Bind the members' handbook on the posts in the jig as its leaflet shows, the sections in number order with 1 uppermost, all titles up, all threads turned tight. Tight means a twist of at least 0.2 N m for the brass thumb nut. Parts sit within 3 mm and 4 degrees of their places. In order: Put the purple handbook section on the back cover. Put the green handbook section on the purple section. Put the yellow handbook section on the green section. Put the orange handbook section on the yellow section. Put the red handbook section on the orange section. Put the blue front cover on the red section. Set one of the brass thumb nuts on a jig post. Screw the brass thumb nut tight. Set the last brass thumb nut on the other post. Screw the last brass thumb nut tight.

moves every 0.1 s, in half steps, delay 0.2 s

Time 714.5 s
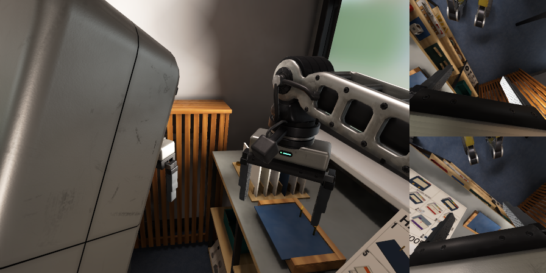C522 R537565330500600500412500548110e560525264 L475581362500600500412500548110e404538356

hold
R500496500 L500496500
R500488500e500488500 L500488500e500488500
R500478500e500476500 L500478500e500476500
R500466500e502464499 L500468500e500464500
R500458500e500458500 L500458500e500458500
R500448500e498456501 L500448500e502454499
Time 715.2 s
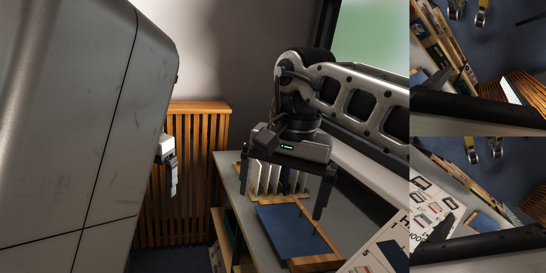C522 R537562330500600500412500548110e560523264 L475578362500600500412500548110e404535355

R500446500e497456502 L500446500e502456499
R500452500e498458501 L500452500e502458499
R500460500e500458500 L500458500e500458500
R500460500e500458500 L500460500e500458500
R500460500e500458500 L500460500e500458500
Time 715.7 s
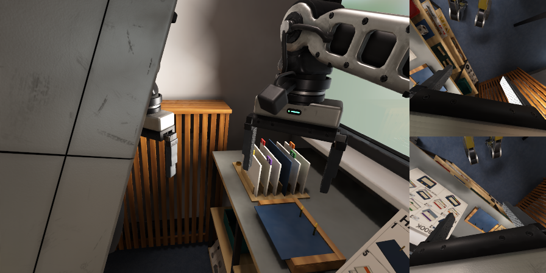C522 R537549330500600500412500548110e559511264 L475565362500600500412500548110e404524355

R500460500e500458500 L500460500e500460500
R500458500e500458500 L500458500e500458500
R500460500e500458500 L500460500e500458500
R500460500e500458500 L500460500e500458500
R500460500e500460500 L500460500e500460500
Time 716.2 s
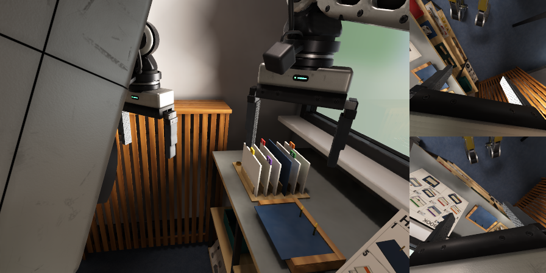C522 R537536330500600500412500548110e559498264 L475552362500600500412500548110e404510355

R500458500e500460500 L500460500e500460500
R500460500e500460500 L500460500e500460500
R500462500e500460500 L500460500e500460500
R500460500e500460500 L500460500e500460500
R500460500e500460500 L500462500e500460500
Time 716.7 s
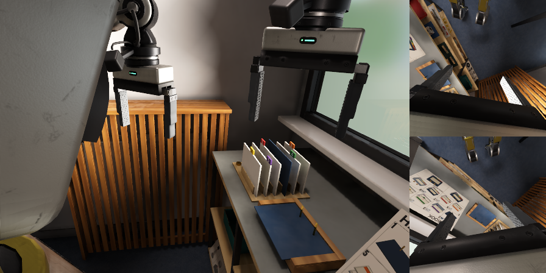C522 R537527330500600500412500548110e559489264 L475542362500600500412500548110e404501355

R500462500e502460499 L500462500e498460501
R500470500e504460500 L500468500e499462503
R500478500e504468500 L500478500e498470504
R500490500 Le498486501
hold
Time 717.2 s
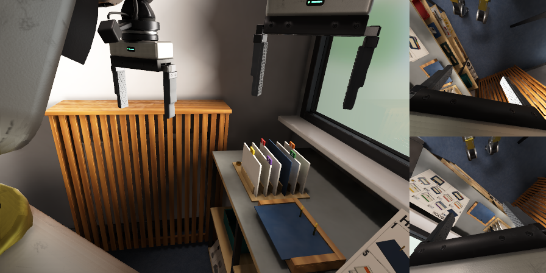C522 R537517330500600500412500548110e559478264 L475533362500600500412500548110e404491355

L500498500
hold
hold
hold
B502500503
B507500509
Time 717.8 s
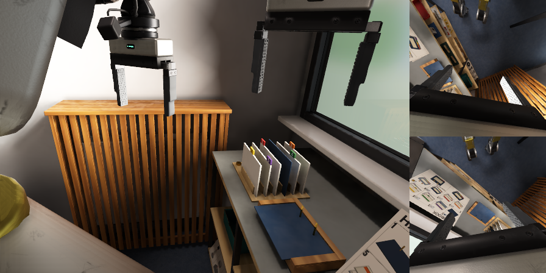C522 R537517330500600500412500548110e560477264 L474532362500600500412500548110e404489356

B514500518
B520500526
B526501534
R499500503 L498500501 B531501541
B536502548
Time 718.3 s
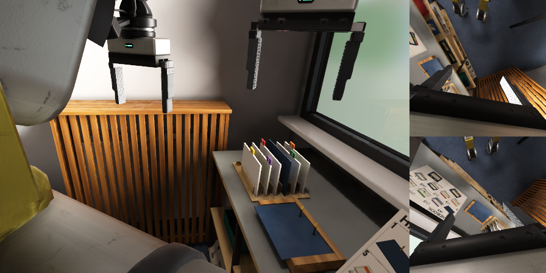C522 R536516338500600500410500544110e562476273 L472532367500600500410500544110e402489357

B541502555
B546503561
R499500503 L499500503 B550503566
B553503570
B556504575
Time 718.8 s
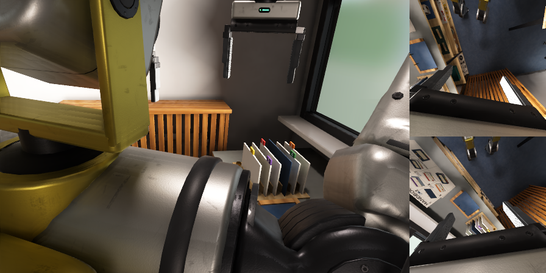C522 R527516373500600500403500524110e566476320 L458532388500600500403500524110e390489364

R498500500 B558505578
B560505581
B562504583
B563504584
B563505584
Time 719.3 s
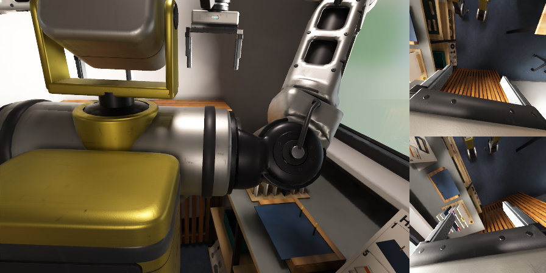C522 R506516412500600500400500498110e559476365 L436532408500600500400500498110e378489367

B562505583
B561505582
L499500498 B560505580
B558504577
B555503573
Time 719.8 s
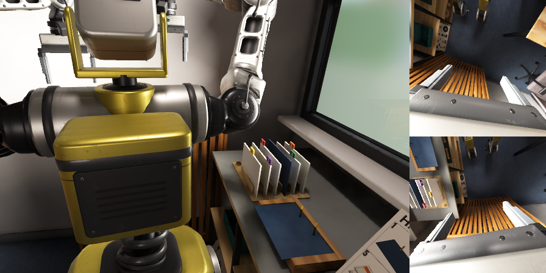C522 R469517450500600500405500467110e534476422 L404532425500600500405500467110e361489368

B551503568
B547503563
B543503558
L500500500 B539502552
B534501545
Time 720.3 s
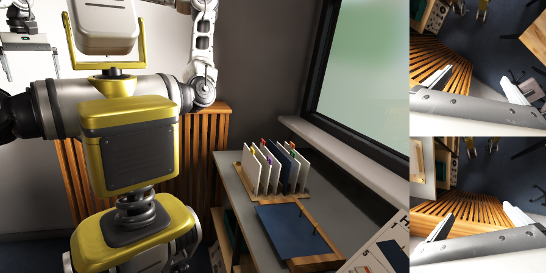C522 R426517473500600500419500442110e492476467 L370532430500600500419500442110e344489363

R503500500 B528501538
L503498500 B522500530
B517500522
R503498500 B511500514
L501500501
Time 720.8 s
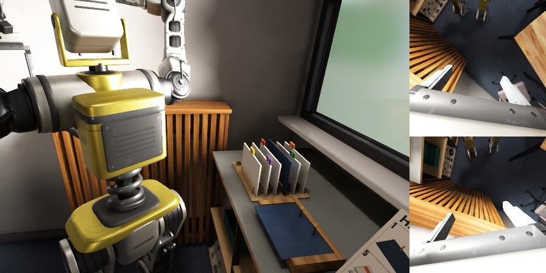C522 R403517479500600500428500431110e474476481 L354532430500600500428500431110e339489360

L503500500 B501500499
R504498498 B502500493
B504500487
B506500480
B508500475
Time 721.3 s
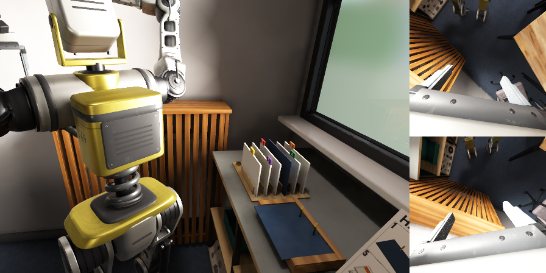C522 R400516480500600500429500430110e470476483 L352532430500600500429500430110e337489361

B510500470
B511499464
B513499458
R502502501 L500500503 B514499454
B516500449
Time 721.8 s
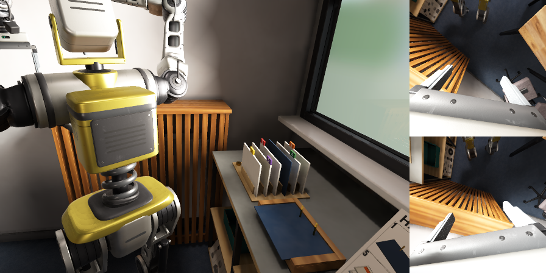C522 R406516488500600500422500437110e477477484 L353532443500600500422500437110e332489375

R502500501 B517499444
B518499440
L502500501 B520499436
B521499432
B522499428
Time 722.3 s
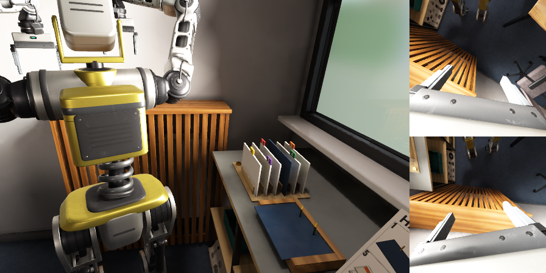C522 R421516500500600500411500454110e489477482 L360532466500600500411500454110e326489404

B522498425
B523498422
B524498420
L502500500 B525498418
B526498416
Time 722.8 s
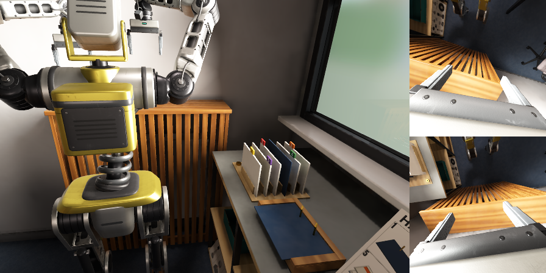C522 R445516512500600500402500479110e505477476 L377532496500600500402500479110e327489445

B526498415
B526498414
B526498413
B527498413
B527498414
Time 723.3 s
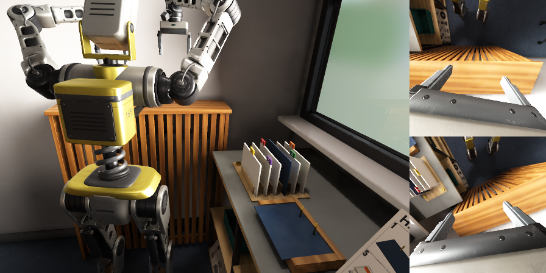C522 R478516517500600500401500514110e524477461 L408532525500600500401500514110e347489498

B526498414
B525498415
B525498416
B525498418
B524498421
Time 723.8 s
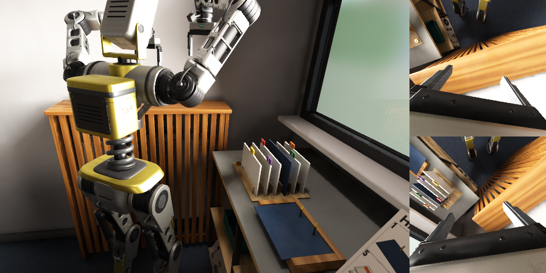C522 R505516512500600500409500542110e533477447 L441532540500600500409500542110e371489529

B524499423
B523499426
B521499429
B520498433
B519499437
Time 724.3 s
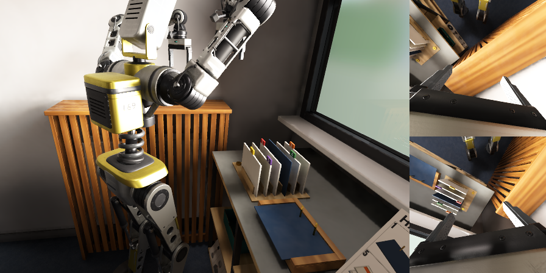C522 R531516500500600500425500567110e538477429 L477532545500600500425500567110e407489555

B518499441
L499500502 B517499445
B515499450
B514500455
B512500460
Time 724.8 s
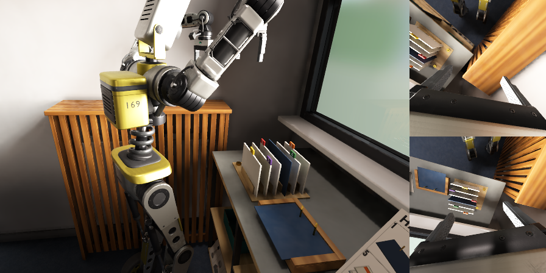C522 R547516485500600500443500582110e538477415 L506532541500600500443500582110e440489567

B511500466
R499500502 B509500471
B507500477
L497500501 B505500482
B503500488
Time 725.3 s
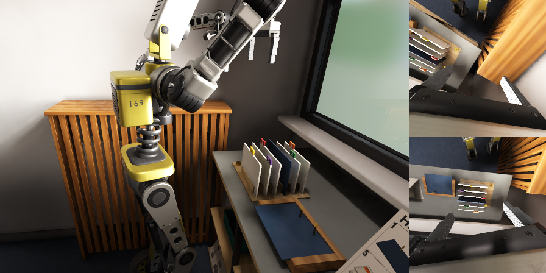C522 R556516474500600500455500589110e537477406 L523532535500600500455500589110e461489570

B502500494
R499500502
hold
hold
hold
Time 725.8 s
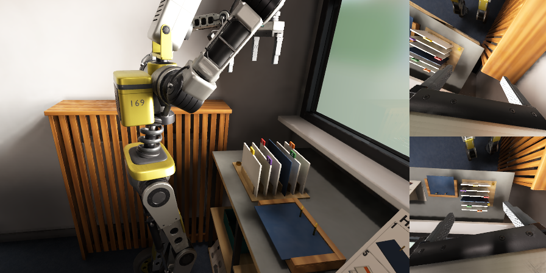C522 R558516471500600500459500591110e536477404 L527532534500600500459500591110e466489571

hold
E497501
E480507
E450518
E416531
E388541
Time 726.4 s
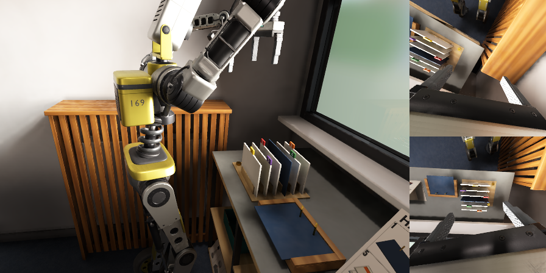C522 R558516471500600500459500591110e536477404 L527532534500600500459500591110e466489571

E373546
E375545
E394538
E428526
hold
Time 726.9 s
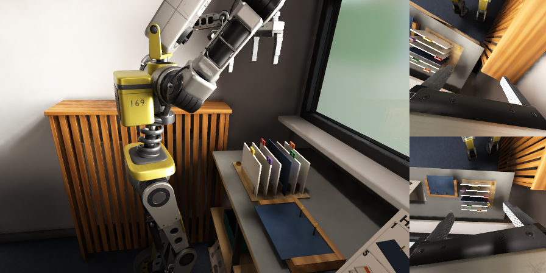C522 R558516471500600500459500591110e536477404 L527532534500600500459500591110e466489571

hold
hold
hold
hold
hold
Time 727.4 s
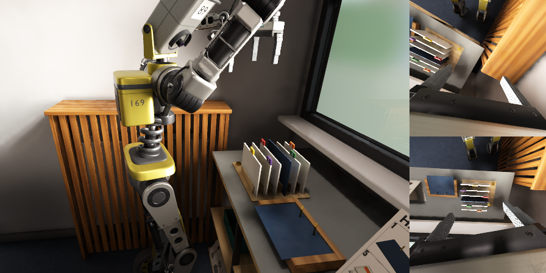C522 R558516471500600500459500591110e536477404 L527532534500600500459500591110e466489571

hold
R498500501
R496504506504502503500
R490508516508502507500
R483514526510504513500
R474516534515508517500
R465518543517512523500
R456516552521514530500e530526499
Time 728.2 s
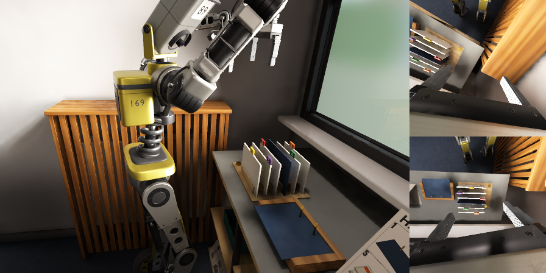C522 R555518474495600505460494592110e537478404 L527532534500600500459500591110e466489571

R448514558524518537500e537534498
R442506560526522545500e536538496
R435494564526528554500e536542496
R431482564523532562500e539546495
R431468561519536573500e541552494
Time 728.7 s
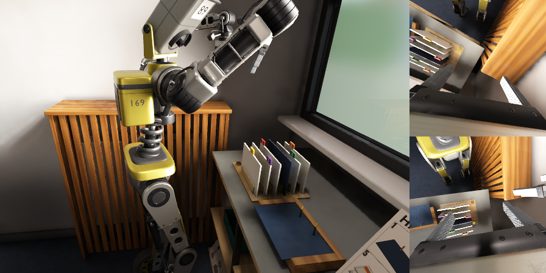C522 R543522488468591526481467592110e545485404 L527532534500600500459500591110e466489571

R436452557514538582500e539556493
R448436549506540592500e537562489
R461426538498540598500e534564488
R479422530489538604500e531566486
R496422524481534610500e526566485
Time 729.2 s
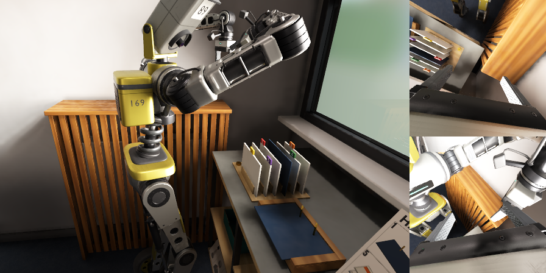C522 R525510505430544557546466582110e557501403 L527532534500600500459500591110e466489571

R518424520475530616500e524570484
R541428516471528622500e519570484
R566440513469526627500e515572480
R590460513472526624500e510570480
R612482512476530613500e506568480
